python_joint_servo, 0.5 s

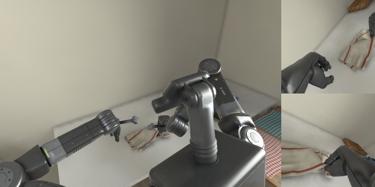R joints 137 26 -117 144 61 -98 146, 431 -127 56, 26 -1 -97, 86 -45 24, 0, tips 14 42 124, 22 51 126, 3 48 124, -12 47 122, -27 49 109. L joints 129 48 -96 129 73 -68 63, 477 100 113, 5 -2 -100, -91 41 -5, 20, tips 15 -29 124, 21 -64 125, 4 -65 125, -12 -64 122, -28 -67 109. Torso joints 116. Base. Camera -58 285 675, 73 -45 -51, -55 -84 -5
right.servo_j([2.392, 0.448, -2.041, 2.513, 1.072, -1.708, 2.550])
right.gripper.move(0.000)
right.move_thumb(0.014, 0.042, 0.124)
right.move_index(0.022, 0.051, 0.126)
right.move_middle(0.003, 0.048, 0.124)
right.move_ring(-0.012, 0.047, 0.122)
right.move_little(-0.027, 0.049, 0.109)
left.servo_j([2.244, 0.842, -1.683, 2.252, 1.280, -1.182, 1.102])
left.gripper.move(0.020)
left.move_thumb(0.015, -0.029, 0.124)
left.move_index(0.021, -0.064, 0.125)
left.move_middle(0.004, -0.065, 0.125)
left.move_ring(-0.012, -0.064, 0.122)
left.move_little(-0.028, -0.067, 0.109)
torso.move(0.116)
base.move(0.000, 0.000, 0.000)

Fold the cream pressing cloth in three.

right.servo_j([2.429, 0.590, -2.034, 2.514, 1.025, -1.533, 2.205])
right.move_thumb(0.020, 0.078, 0.104)
right.move_index(0.019, 0.028, 0.115)
right.move_middle(0.005, 0.040, 0.120)
left.servo_j([2.245, 0.842, -1.682, 2.252, 1.281, -1.183, 1.102])
left.gripper.move(0.021)
left.move_middle(0.004, -0.065, 0.126)
left.move_ring(-0.012, -0.065, 0.122)
